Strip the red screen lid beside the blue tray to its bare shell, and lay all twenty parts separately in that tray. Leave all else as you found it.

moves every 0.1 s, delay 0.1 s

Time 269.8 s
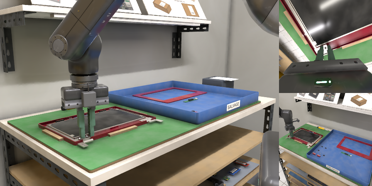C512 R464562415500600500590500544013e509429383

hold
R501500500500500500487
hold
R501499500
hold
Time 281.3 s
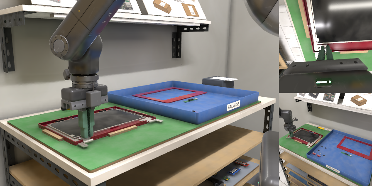C512 R464562415500600500552500585006e509429383

R501499500500446500500
R501499500500446500500
R501499500500446500500
R501499500500446500500
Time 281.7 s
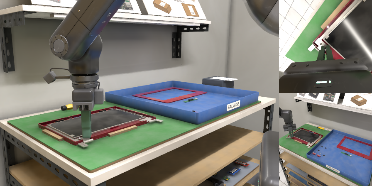C512 R464562415500600500473500596006e509429383

R501499500500446500500
R501499500501446500500
R501499500501446500500
R501499500500446500500
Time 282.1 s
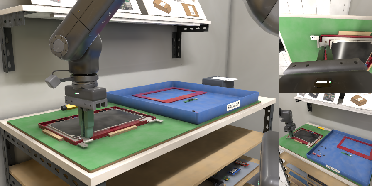C512 R464562415500600500411500545006e509429383

R501499500500446500500
R501499500500446500500
R501499500500445500500
R501500500500446500500
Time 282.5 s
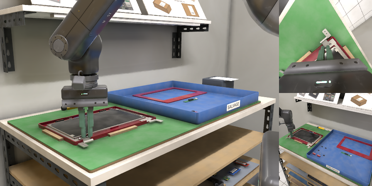C512 R464562415500600500407500464006e509429383

R501500500500446500500
R501500500500450500510
R501500500500469500507
R501500500500489500500
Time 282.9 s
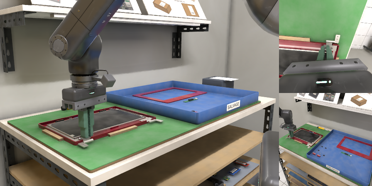C512 R464562415500600500450500413006e509429383

hold
hold
hold
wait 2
R500495500500523500500
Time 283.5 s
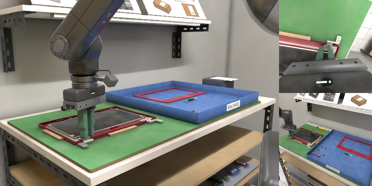C512 R464562416500600500451500413013e509429383

R500492500500546500500
R501494500500554500500
R501498500500554500500
R501500499500554500500
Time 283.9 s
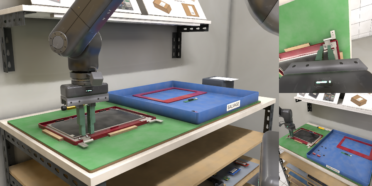C512 R464560416500600500408500461013e510428383

R501500499500554500500
R501499500500554500500
R501499500500554500500
R501499500500554500500
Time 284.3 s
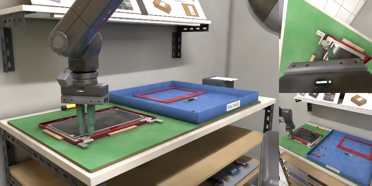C512 R464560416500600500409500542013e510428383

R501500500500554500500
R500500500500554500500
R501499499500554500500
R501499499500554500500
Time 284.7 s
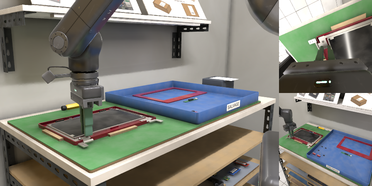C512 R464560416500600500470500595013e510428383

R501499500500554500500
R500500500500554500500
R501500500500554500500
R501502500500554500500
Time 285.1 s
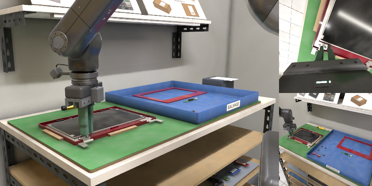C512 R464560416500600500550500587013e510428382

R501503500500550500500
R501503499500531500500
R501502499500511500487
hold
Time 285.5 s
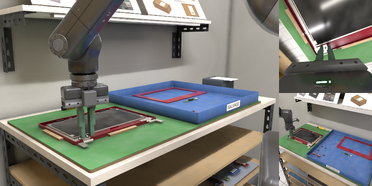C512 R464562415500600500590500544013e509429383

hold
hold
hold
hold
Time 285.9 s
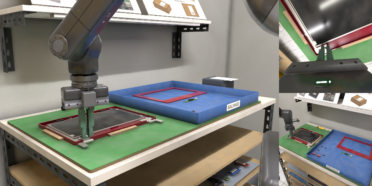C512 R464562415500600500590500544006e509429383

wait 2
R501499500500477501500
R501499500500453501500
R501499500500446500500
R501499500500447500500
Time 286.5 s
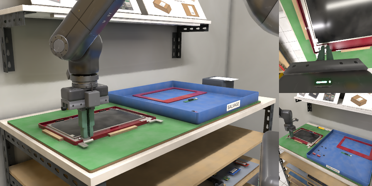C512 R464562415500600500561500579006e509429383

R501499500500446500500
R501499500500446500500
R501499500500446500500
R501499500500446500500
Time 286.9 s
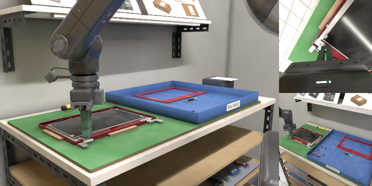C512 R464562415500600500483500599006e509429383

R501499500501446500500
R501499500501446500500
R501499500500446500500
R501499500500446500500
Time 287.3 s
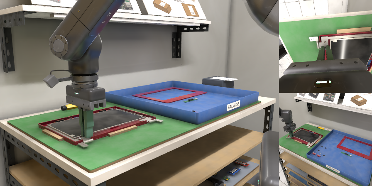C512 R464562415500600500416500554006e509429383

R501499500500446500500
R501499500500446500500
R501499500500445500500
R501499500500446500500
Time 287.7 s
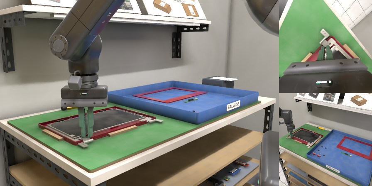C512 R464562415500600500403500474006e509429383

R501499500500446500500
R501499500500450500510
R501499500500469500507
hold
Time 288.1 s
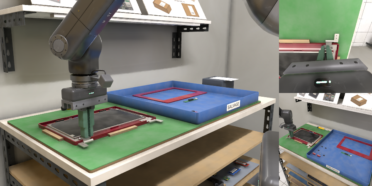C512 R464562415500600500448500415006e509429383

hold
R501500500500500500500
hold
hold
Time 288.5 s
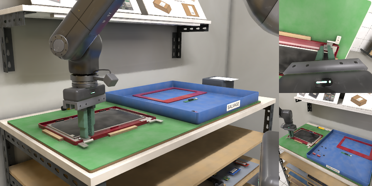C512 R464562416500600500451500413013e509429383

hold
R500496500500523500500
R500493500500546500500
R501494500500553500500
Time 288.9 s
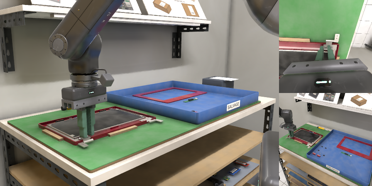C512 R464561416500600500424500435013e510429383

R501498499500554500500
R501500499500554500500
R501499500500554500500
R501499500500554500500
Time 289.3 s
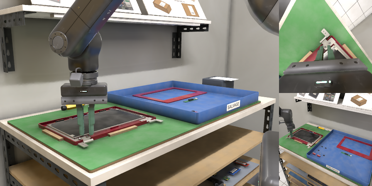C512 R464560416500600500401500512013e510428383

R501499500500554500500
R501500500500554500500
R501500500500554500500
R501499499500554500500
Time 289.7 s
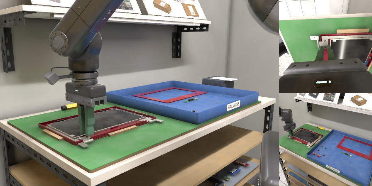C512 R464560416500600500442500581013e510428383

R501499499500554500500
R501499500500554500500
R501499500500554500500
R500499500500554500500
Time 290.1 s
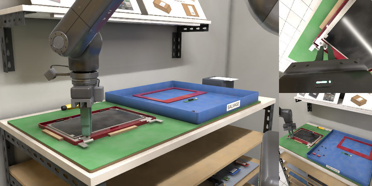C512 R464560416500600500521500598013e510428383

R500500500500554500500
R501502500500554500500
R501504499500550500500
R501503499500531500500
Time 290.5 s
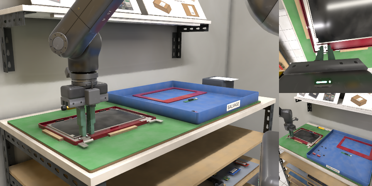C512 R464561416500600500585500553013e510429383

R501502500500511500487
hold
hold
hold
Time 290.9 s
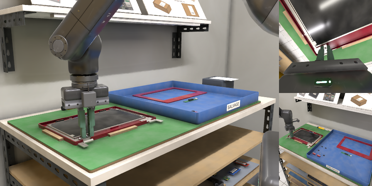C512 R464562416500600500590500544006e509429383

hold
hold
R501499499500477501500
R501499499500454500500
R501499499500446500500
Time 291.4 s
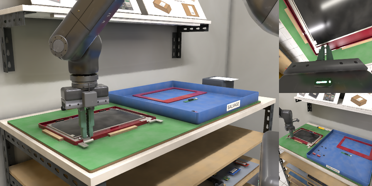C512 R464562416500600500576500565006e509429383

R501499499500446500500
R501499500500446500500
R501499500500446500500
R501499500500446500500
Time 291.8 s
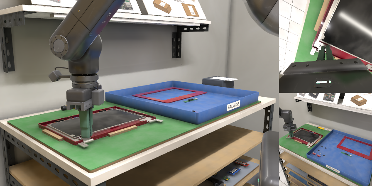C512 R464562415500600500503500600006e509429383

R501499500500446500500
R501499500500446500500
R501499500500446500500
R501499500500446500500
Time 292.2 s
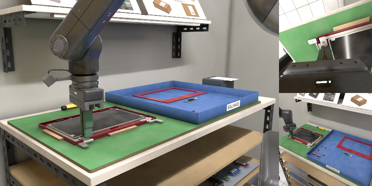C512 R464562415500600500429500570006e509429383

R501499500500446500500
R501499500500446500500
R501499500500446500500
R501499500500446500500
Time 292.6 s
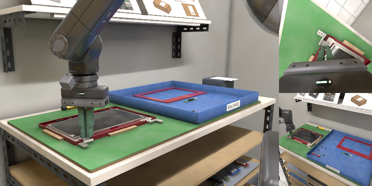C512 R464562415500600500400500495006e509429383

R501499500500446500500
R501499500500446500500
R501499500500450500510
R501499500500469500507
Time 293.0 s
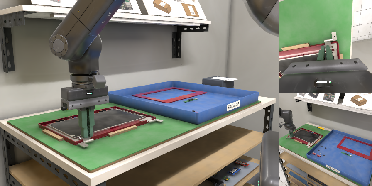C512 R464562415500600500436500423006e509429383

R501499500500489500500
hold
hold
hold
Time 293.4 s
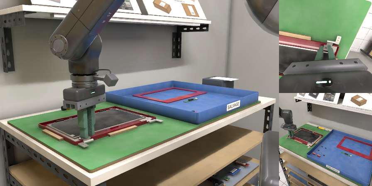C512 R464562416500600500451500413013e509429383

hold
hold
R500496500500523501500
R500494500500546501500
R501495500500553500500
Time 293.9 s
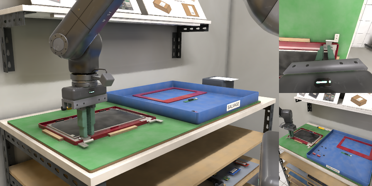C512 R464561416499600500424499434013e510428383

R501498500500554499500
R501499500500554500500
R501500500500554500500
R501499500500554500500
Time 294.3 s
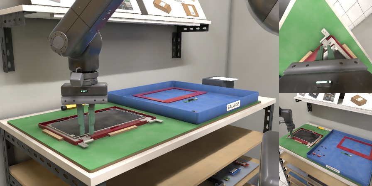C512 R464560416500600500401500511013e510428383

R501499500500554500500
R501499499500554500500
R501500500500554500500
R500500500500554500500
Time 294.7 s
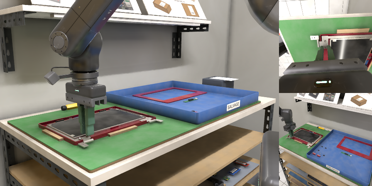C512 R464560416500600500441500581013e510428383

R500499500500554500500
R501499499500554500500
R501499499500554500500
R501499500500554500500
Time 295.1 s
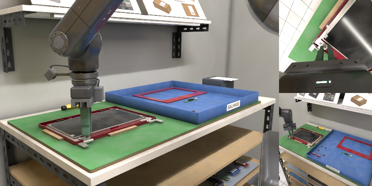C512 R464560416500600500521500598013e510428382

R501500500500554500500
R501502500500554500500
R501503500500550500500
R501503500500531500500
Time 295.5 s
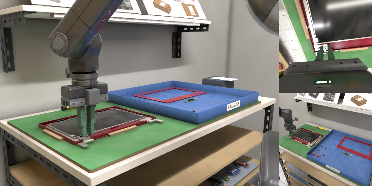C512 R464561416500600500585500553013e510429383

R501502499500511501487
hold
hold
hold
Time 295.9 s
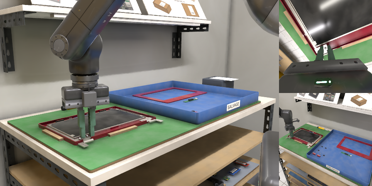C512 R464562415500600500590500544013e509429383

hold
hold
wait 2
R501499500500477500500
R501499500500454500500
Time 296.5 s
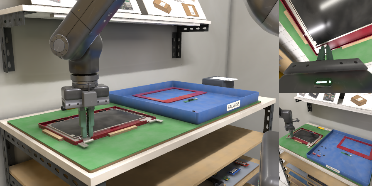C512 R464562415500600500587500549006e510429383

R501499500500447500500
R501499500500446500500
R501499500500446500500
R501499500501446500500
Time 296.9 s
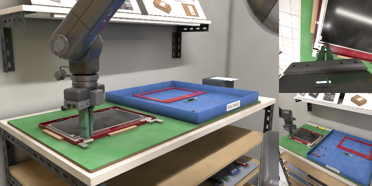C512 R464562415500600500524500597006e509429383

R501499500501446500500
R501499500500446500500
R501499500500446500500
R501499500500446500500
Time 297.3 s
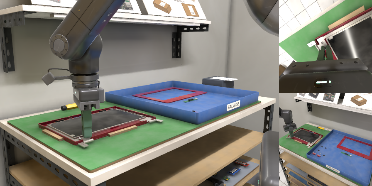C512 R464562415500600500445500583006e510429383

R501499500501446500500
R501499500501446500500
R501499500500446500500
R501500500500446500500
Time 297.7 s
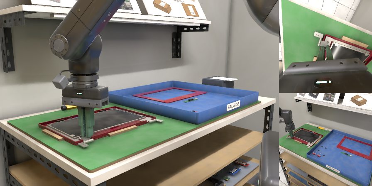C512 R464562415500600500401500516006e509429383

R501500500500445500500
R501500500500445500500
R501500500500446500500
R501500500500450500510
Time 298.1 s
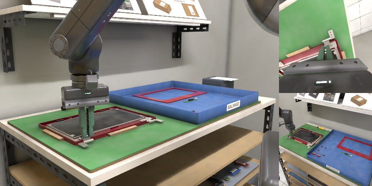C512 R464562415500600500422500437006e509429383

R501500500500469500507
hold
hold
R500499500500500500500
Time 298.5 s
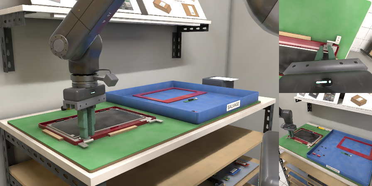C512 R464562416500600500451500413016e509429383

hold
R501499500
hold
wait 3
R501496499500523500500
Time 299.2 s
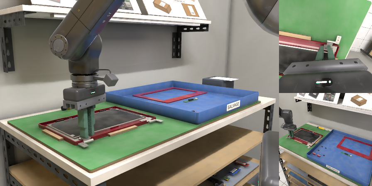C512 R464562416500600500451500413013e509429383

R500494499500546500500
R501495500500553500500
R501498500500554500500
R501499500501554500500
